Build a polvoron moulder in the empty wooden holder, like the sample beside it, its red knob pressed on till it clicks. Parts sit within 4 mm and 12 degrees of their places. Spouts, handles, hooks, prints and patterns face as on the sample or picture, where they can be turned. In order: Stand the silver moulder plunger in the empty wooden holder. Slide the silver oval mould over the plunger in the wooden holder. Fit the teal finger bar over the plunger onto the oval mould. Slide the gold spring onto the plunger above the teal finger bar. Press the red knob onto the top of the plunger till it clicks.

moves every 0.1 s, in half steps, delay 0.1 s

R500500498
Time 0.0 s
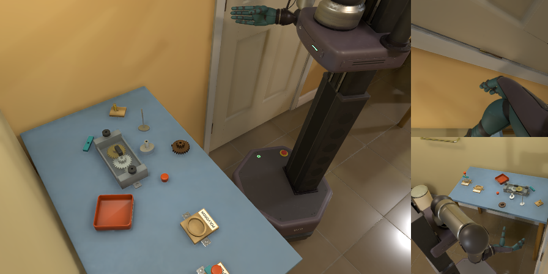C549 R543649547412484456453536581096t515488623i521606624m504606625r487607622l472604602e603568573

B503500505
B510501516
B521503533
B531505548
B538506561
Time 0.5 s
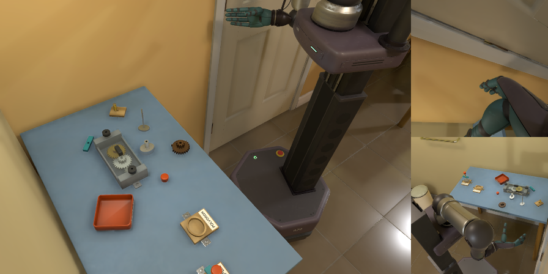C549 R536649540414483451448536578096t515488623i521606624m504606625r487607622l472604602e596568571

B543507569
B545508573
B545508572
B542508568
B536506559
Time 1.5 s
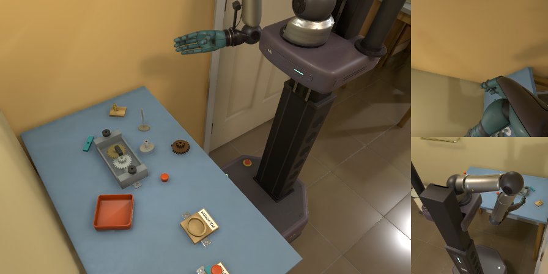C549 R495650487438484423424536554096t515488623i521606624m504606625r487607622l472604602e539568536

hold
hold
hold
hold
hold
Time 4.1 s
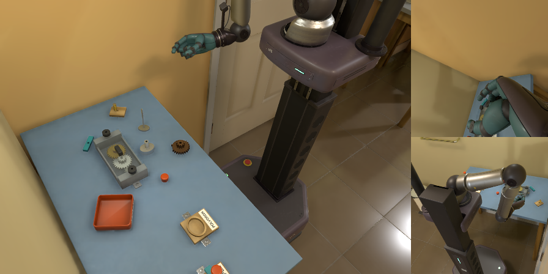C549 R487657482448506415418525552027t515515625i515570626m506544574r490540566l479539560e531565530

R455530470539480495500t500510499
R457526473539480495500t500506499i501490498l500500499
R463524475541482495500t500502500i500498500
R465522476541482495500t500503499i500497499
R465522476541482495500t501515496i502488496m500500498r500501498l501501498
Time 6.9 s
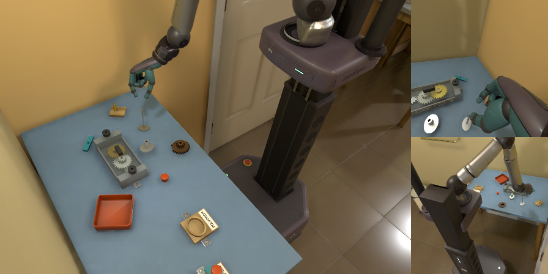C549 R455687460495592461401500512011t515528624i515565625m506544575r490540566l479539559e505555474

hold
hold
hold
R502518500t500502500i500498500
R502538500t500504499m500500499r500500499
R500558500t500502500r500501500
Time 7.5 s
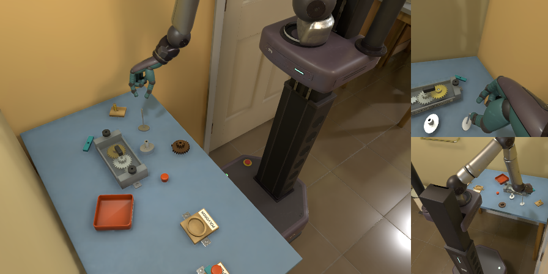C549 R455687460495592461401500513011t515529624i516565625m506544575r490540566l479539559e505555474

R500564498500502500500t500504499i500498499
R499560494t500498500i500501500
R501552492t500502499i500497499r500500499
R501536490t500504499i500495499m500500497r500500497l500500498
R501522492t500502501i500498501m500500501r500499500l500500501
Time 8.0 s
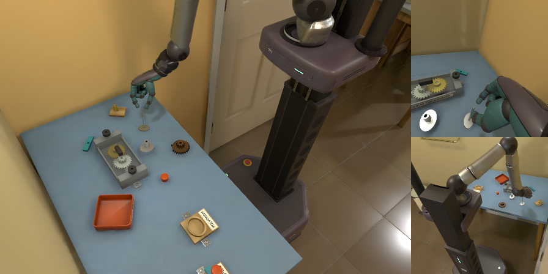C549 R455700459495592460401500513007t515531624i516563625m506544574r490541566l479539559e499567473

R501510494t500501501i500500501m500500501r500500501l500500501
R502506498t500501501i500499501
Rt500503500i500496500
R502500500t499504500i500496500
Rt500504500i501495500
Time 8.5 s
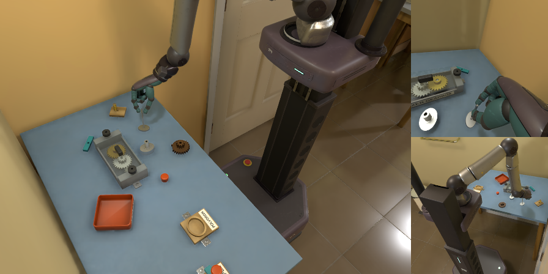C549 R455703458495592461401500513002t515534624i516559625m506544574r490540566l479539560e498571472

Rt500504500i501495500
Rt500499500i500495500
R502496498t500503499i500496499
R504480498t501507498i501493497m500500497r500500497l500500498
R505464495t501509497i501495497l501500497
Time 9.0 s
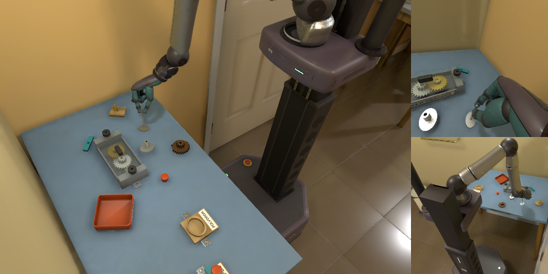C549 R455703458495592461401500513000t515536625i516555626m506544574r490540566l479539560e498570472

R510450487500504502500t501510497i501493497m500500497r500500497
R518444472500508500500m500500497r500500497l501501497
R531442447500514500500t501507498m500500497r500500497
R544440423500520500500m500500497r500500497l500500498
R556448402500524500500m500500497r500501497l500500498
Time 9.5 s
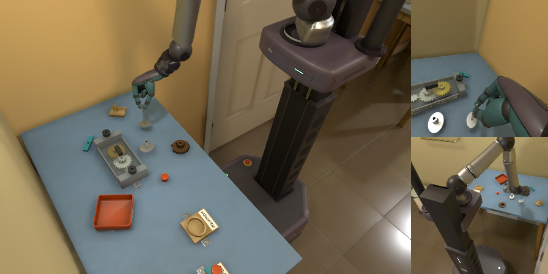C549 R457694454493592461402500518000t515539624i516555625m506544569r490540561l479540555e502561467

R562458391500526500500
R567472383500530500500m500500497l500501498e555472344
R567482381500536500500e568482335
R569488379502536500500r500501499l500501499
R569494381502536500500
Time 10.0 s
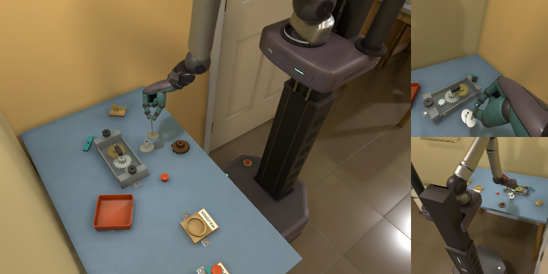C549 R469685430485592463407500537000t515539624i516555625m506544565r490541558l479540553e512552437

R569498381500534500500
R567500381500534500500
R567502379500534500500e603510396
R567504379500534500500e589514418
R569508379498534500500
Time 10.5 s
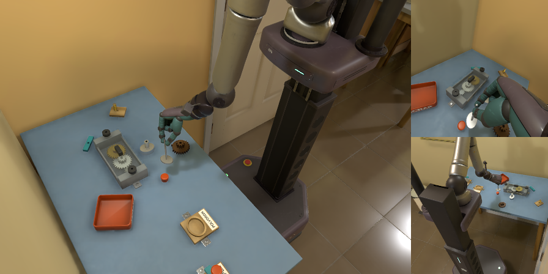C549 R482685407477592468418499558000t515539624i516555625m506544565r490542558l478541552e533552408

R567510383498532500500
R567514383500530500500
R566518385500530498500
R566520385500530498500
R564522389498530498500
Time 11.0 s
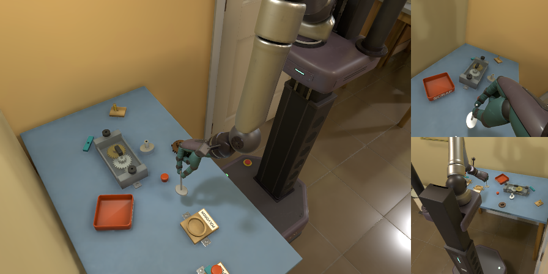C549 R497688378469592475436499577000t515539624i516555625m506544565r490542558l478541552e543558397

R554520406500526500500
R541520428500522500500
R525524457
R515530476
R507524491
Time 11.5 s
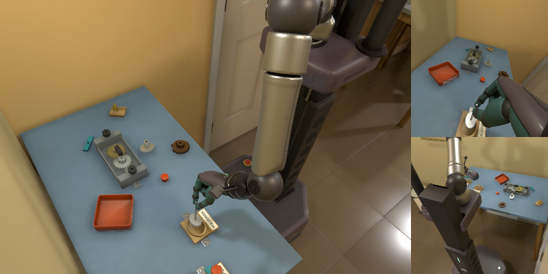C549 R508693358465592481451499587000t515539624i516555625m506544565r490542558l478541552e546571390

R502514498498500500500
hold
hold
hold
R502496502
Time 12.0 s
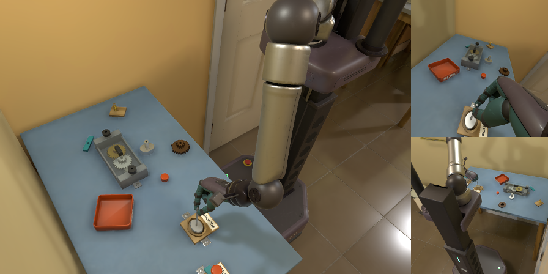C549 R509696357465592481452500588000t515539624i516555625m506544565r490542558l478541552e546575389

hold
hold
R500496504
hold
hold
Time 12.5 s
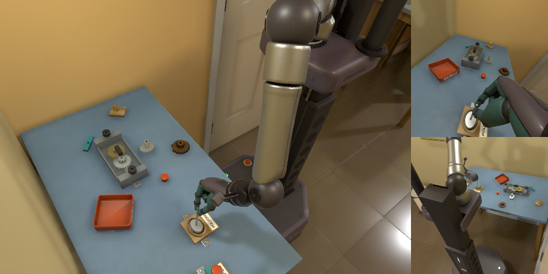C549 R509696357465592481452500588000t515539624i516555625m506544565r490542558l478541552e546574389

hold
hold
R501506506500500502500
R503514508498502504500
R503520510
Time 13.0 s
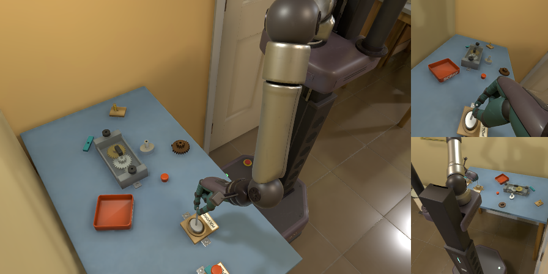C549 R509696357465592481452500588000t515539624i516555625m506544565r490542558l478541552e546574389

R503518506
R501514506500500502500
R500510502
hold
hold
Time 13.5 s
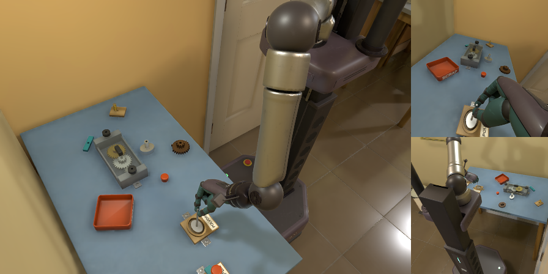C549 R509700358463591480452500588000t515539624i516555625m506544565r490542558l478541552e547578387

R502498504
hold
hold
hold
hold
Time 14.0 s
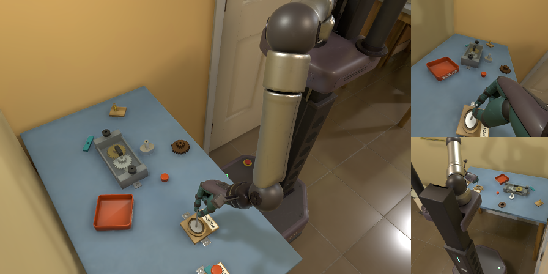C549 R509700358463591480452499588000t515539624i516555625m506544565r490542558l478541552e547578387

R500498504
R498500504
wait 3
Rt501506498i501494498
Rt500502500i500498500
Rt500499500i500501500
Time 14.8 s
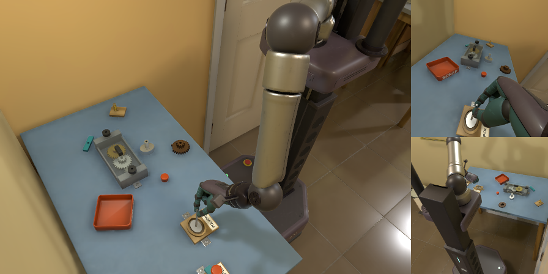C549 R509700358463591480452499588000t515538624i516554625m506544565r490542558l478541552e546578387

Rt500497500i500503500
Rt500495500i499505500
Rt500492500i499509500m500499504r500500503l500499503
Rt500494500i499507500m500499505r500500504l500499504
Rt500497500m500500503r500499503l500499502
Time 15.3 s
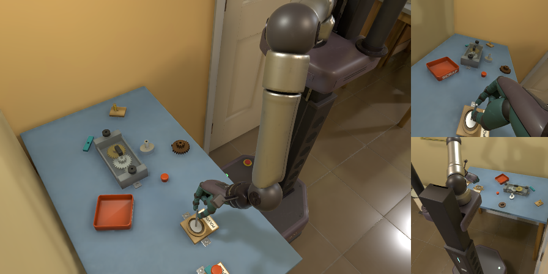C549 R509701358463591481452499588006t515531624i515562626m506543567r490542559l478540554e546578387

Ri500501500m500500502r500500502l500500502
Rm500500502r500500502
R502496502r499500503
R507480507m500500502l500500502
R515462512t500494500i499505500m500500502r500500502e511464505
R515450522i499506500m500500502e513448512
R508450537i500505500m500500502r500499501l501500501
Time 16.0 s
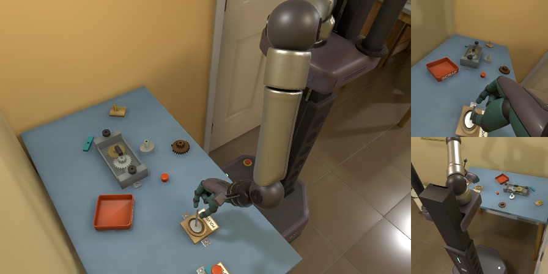C549 R510698358463591480452500588011t515529624i515565626m507543572r490541564l478540558e547576388

R482470564500504500500m500500502r500499501
R457490589500506500500
R436508609500510498500l500499501
R432514615500514498500
R429514616500516498500e454494527
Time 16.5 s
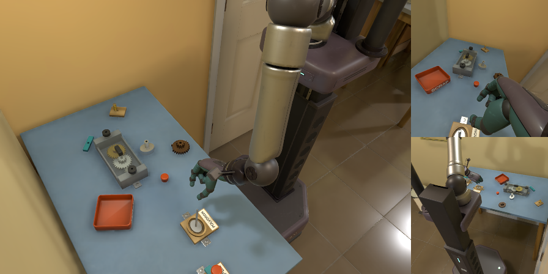C549 R506692370463591481454500589018t515524624i515570626m507543574r490540566l479540559e544566393

R430514614500516498500
R432514615500516498500
R431516617500516498500
R429514618500516500500
R429514616500514500500
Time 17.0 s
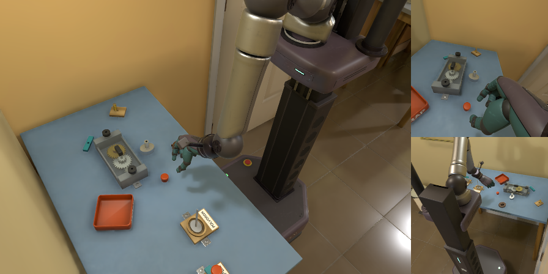C549 R490696397462592486466500594018t515524624i515570626m507543574r490540566l478539560e534566399

R431514617500516500500e451514534
R432514615500518498500e449516538
R432514613500514498500
R435516603
R449526572
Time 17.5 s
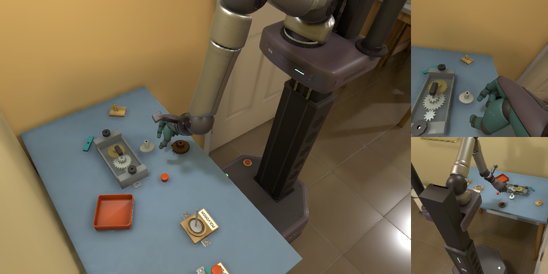C549 R474700422462592491477500597018t515524624i515570626m507543574r490540566l478539560e522568407

R465532538
R482528512
hold
hold
hold
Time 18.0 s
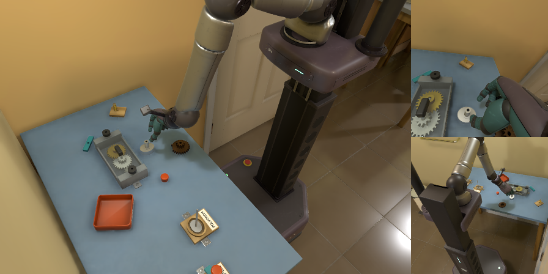C549 R467705431462592491478500598018t515524624i515570626m507543574r490540566l478539560e517574411

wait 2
R494514499500502502500t500503499i500496499
R488530499t501509498i501491498m500500498r500500499l501500498
R482544498t500503499i500496499m499500500r500500501l501500500
R482544498t501507499i501493499m500500498r500500498l500501499
R486534498t500495501i499504501m500500501r500500501l500500501
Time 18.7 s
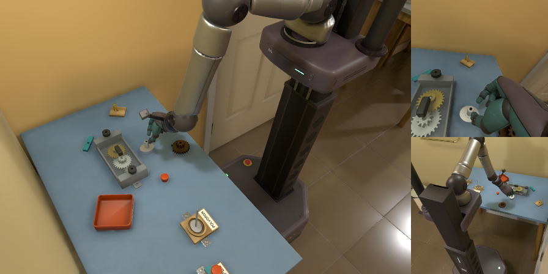C549 R465709431461592491479500598009t515530623i516564624m506543573r490540565l479539559e516578411

R492522501t500501500i500499500m500501500r500500499l500500499
R496510502t499500501i499499501m500500502r500500501l500500501
R498506502i500498501m500500501
Rt500502501i500497501
Rt500504500i500495500
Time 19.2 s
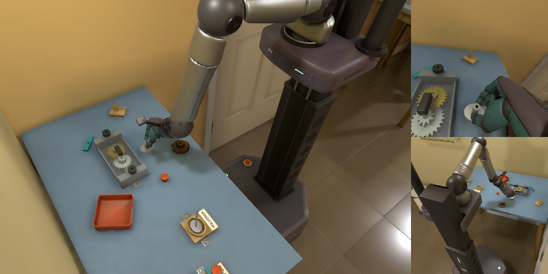C549 R463715430461592491479500598008t515530624i515563625m506543574r490540566l478539559e514584411

Rt500504500i500494499
Rt500504500i501494500
Rt500502499i500496499
R502496502t501509497i502490496m500500498r500500498l501500498
R502482500t502515495i503485494m500500497r500500497
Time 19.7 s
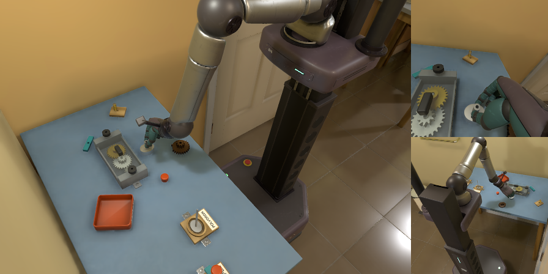C549 R462715430461592491479500598003t515532625i516558626m506543574r490540566l478539560e514584411

R504464498t502517494i503485494m500500497l501500497
R507454491i502485494m500500497r500500497
R512456483502496500500m500500497r500500497l501500498
R517464478502484500500m500500497r500500497l501500498e529468479
R519470474500472500500m500500497r500500497l500500498
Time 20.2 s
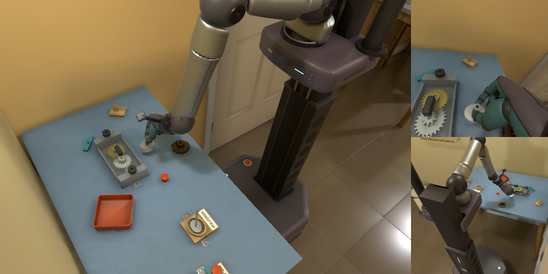C549 R463709429461592491479500598001t515534624i516557625m506544570r490540562l479539556e515578411

R524468465500462500500
R532464454500458500500m500500497r500501497l500500498
R537460444500456500500
R542458437500454500500t503516495m500500497l500501498
R545458431500454500500
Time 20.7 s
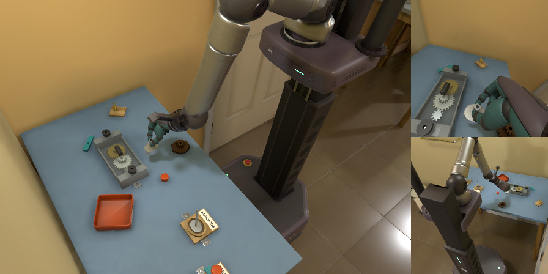C549 R469701420464592482454499589002t515534624i516557625m507544566r490541558l479539553e525570404

R549460425500454500500m500501498r499501499
R547466429500454500500
R540472436500454500500m500501499r500501499l500501499
R535478444500456500500
R535480446500456500500
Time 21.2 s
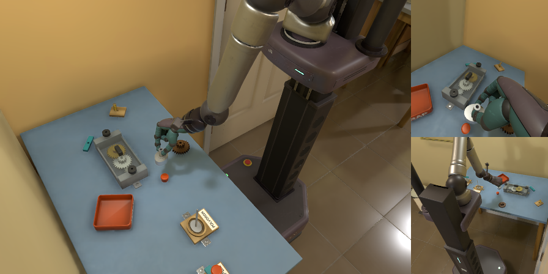C549 R479693404473592471426499567002t515534624i516557625m507545563r490542557l478541552e536562400

R535480446498456500500r499501499
R535482446498454500500
R535482442498454500500
R536482440500454500500
R538482438500454500500
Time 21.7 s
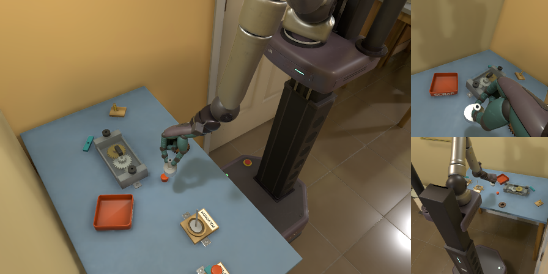C549 R487689391484592464408499539002t515534624i516557625m507545563r490543556l478541551e537557402

R538482438500454500500
R537482440500456500500
R535484442500456500500
R533484446500456500500
R530486449498454500500
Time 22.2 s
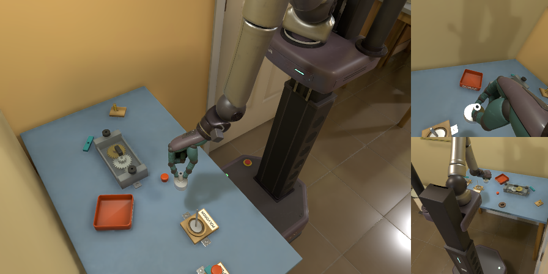C549 R495686377497592461400499506002t515534624i516557625m507545563r489543556l478541551e538553404

R528486455498454500500
R525486457498456498500
R531484447500462498500
R536484440500472500500
R535500448500482500500
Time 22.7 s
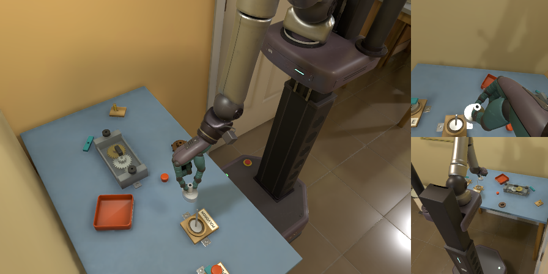C549 R502683366510592462404500473002t515534624i516557625m507545563r489543556l478541551e534551409

R527518463500488500500
R512534483
R505538495
R500530502498500500500
hold
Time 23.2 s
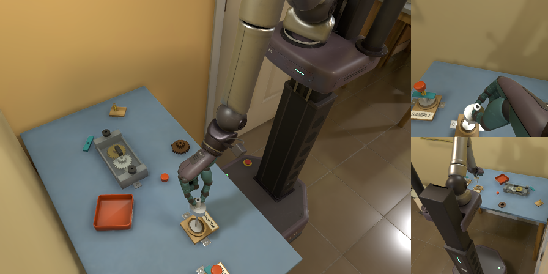C549 R507687358514592464407500464002t515534624i516557625m507545563r489543556l478541551e535555405

hold
hold
R502500504500506500500
R502500504500512500500
R504502502500518500500
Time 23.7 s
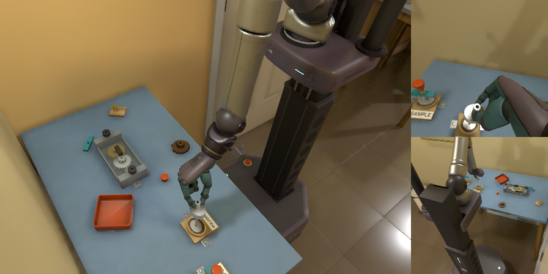C549 R507689358513592463406500465002t515534624i516557625m507545563r489543556l478541551e534557404

R504504502500520502500
R504508502500516502500
R502510504500510500500
R500512504500506500500
R498516504e504518486
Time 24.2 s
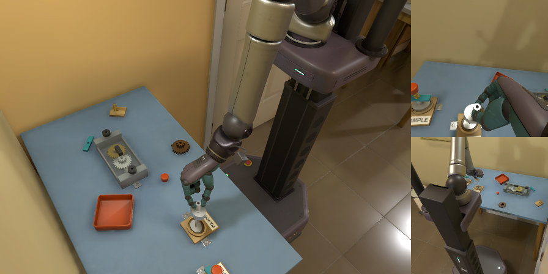C549 R507691358509592462403499476002t515534624i516557625m507545563r489543556l478541551e539558400

R500528502
R502542502
R504554502
R502556502
R502558502
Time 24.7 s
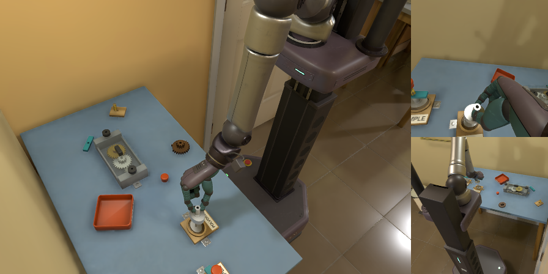C549 R507696358508592462403499478002t515534624i516557625m507545563r489543556l478541551e538565397

R502556502
R502548502
R502536502
R500524502
R502518504
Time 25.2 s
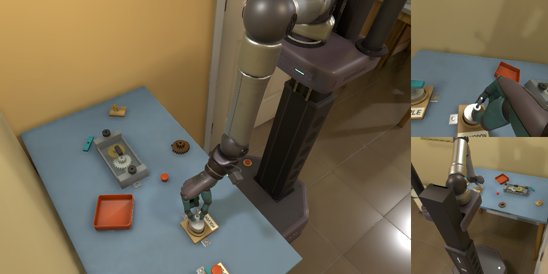C549 R507709358508592462403499478002t515534624i516557625m507545563r489543556l478541551e536576394

R500510502t504517494
hold
R500500502
hold
hold
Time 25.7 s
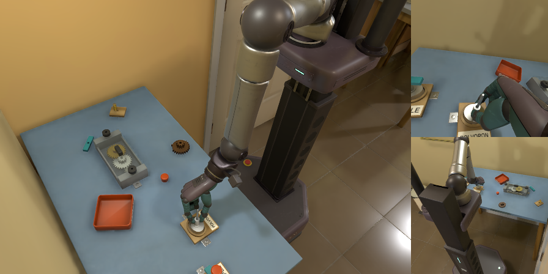C549 R507712358508592462403499478002t516534624i516557625m507545563r489543556l478541551e535579393

Rt501508498i501493498
Rt499500500i500499500
Rt500498500i500502500
Rt500496500i499504500
Rt500492500i499510500m500500502r500499502l500499501
Rm500501504r500498506l501497503
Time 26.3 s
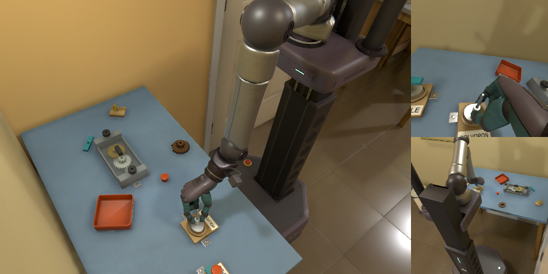C549 R507712358508592462403499478006t516531624i516559625m507545563r489543556l478541551e535579393

Rt500496500m500499504r500499504l501498505
Rt499500500m500498507r500499503
Rr500499505
Rm499501504l500501503
R499490506m499500502r500500504
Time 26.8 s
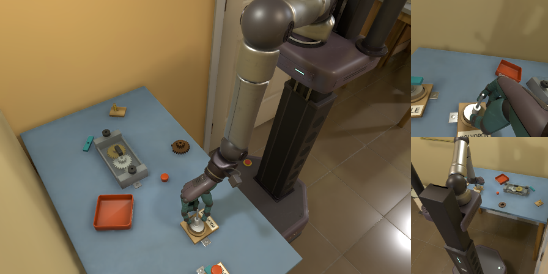C549 R507712358508592462403499478016t515525624i515568626m507543571r490540562l478539556e535579393

R498474514m500500502l500500502
R491458523m500500502
R482448534l501500501
R466452544t500497500i500502500m500500501l501500501
R451462554498504500500
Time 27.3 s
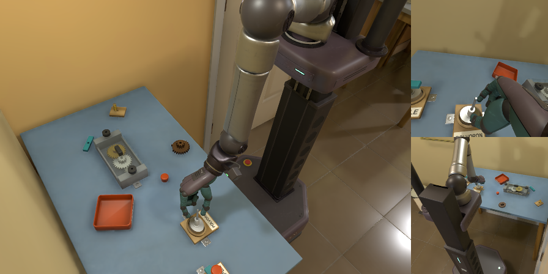C549 R506706361508592462402499478016t515526624i515569626m506544573r490540566l478539559e534573396

R434474564498506500500
R418482575496508500500
R408486581496508500500
R401488585496508500500e433494574
R401490585498506500500e438496575
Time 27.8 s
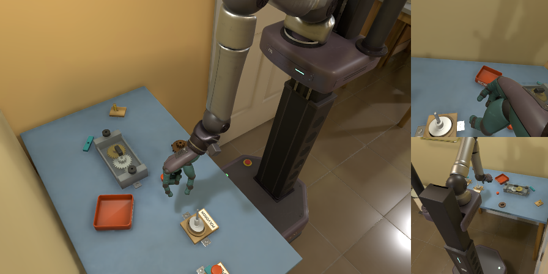C549 R494701372507592460402499481019t515523624i515570626m506543574r490540566l479539559e522568408

R401492585498506500500
R401494585498506500500
R401494585496508500500
R403496585496510500500
R403496585496510500500
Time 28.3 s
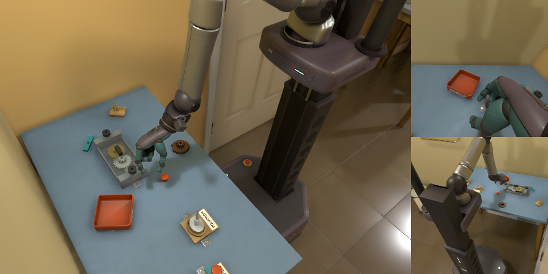C549 R470699392505591458401499487019t515523624i515570626m506543574r490540566l479539559e509567426

R401498585496510500500
R401498585496510500500
R401498585498510500500e469518587
R403498585498510500500e473522587
R403500583498510500500e475530592
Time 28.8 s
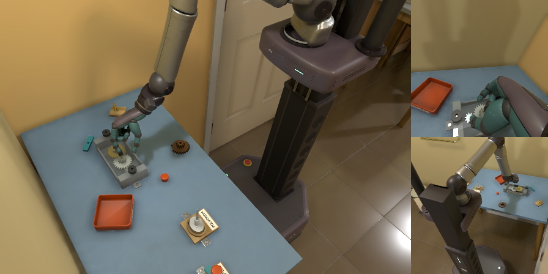C549 R448699410502589455400500494019t515523624i515570626m506543574r490540566l479539559e500570446

R401500583496510500500e478536600
R403502583496510500500e481544605
R403504583496512502500e487554609
R410508578496510502500e492564612
R421514567498508502500e497574604
